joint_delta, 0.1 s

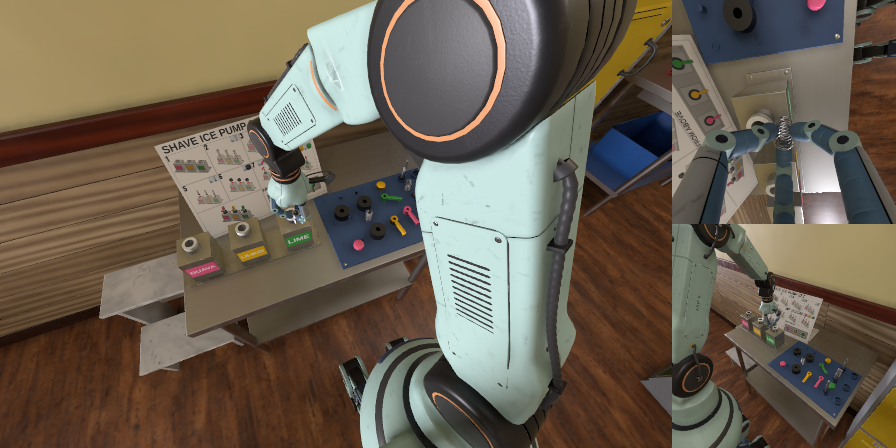R joints -19 17 109 -6 43 -119, 430 142 172, 5 -1 -100, -78 62 -5, 14, tips 0 -15 146, 13 8 146, -13 7 146. Torso joints 274. Base. Head -21 57. Camera 38 185 703, 51 -20 -84, -36 -93 0

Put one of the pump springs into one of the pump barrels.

R441520456487515566486t500517491i478488486m522488485 B500500500
